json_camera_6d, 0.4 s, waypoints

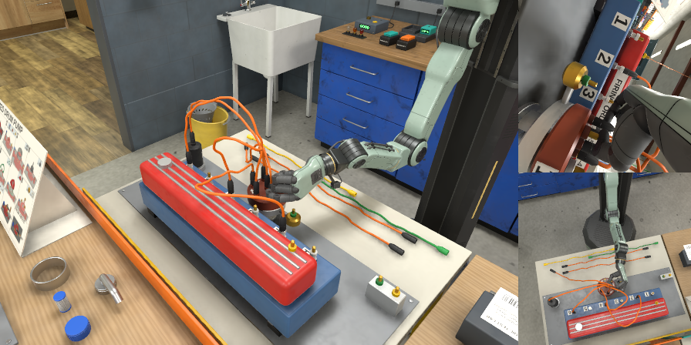R 22 40 1075, -94 5 33, -25 53 -81, 8, tips 24 38 126, 23 76 131, 8 53 77, -14 51 69. Base. Camera 1618, -1 -81 -59
{"arm": {"position": [0.022, 0.040, 1.075], "rotation": [0.216, 0.847, 0.485, -0.253, 0.529, -0.810], "gripper": 0.008, "thumb": [0.024, 0.038, 0.126], "index": [0.023, 0.076, 0.131], "middle": [0.008, 0.053, 0.077], "ring": [-0.014, 0.051, 0.069]}, "base": [0.000, 0.000, 0.000]}

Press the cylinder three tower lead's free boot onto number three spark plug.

{"arm": {"position": [0.030, 0.036, 1.071], "rotation": [0.218, 0.847, 0.485, -0.253, 0.529, -0.810], "gripper": 0.011, "thumb": [0.022, 0.035, 0.129], "index": [0.023, 0.077, 0.130], "middle": [0.007, 0.053, 0.088], "ring": [-0.014, 0.048, 0.078]}, "base": [0.000, 0.000, 0.000]}
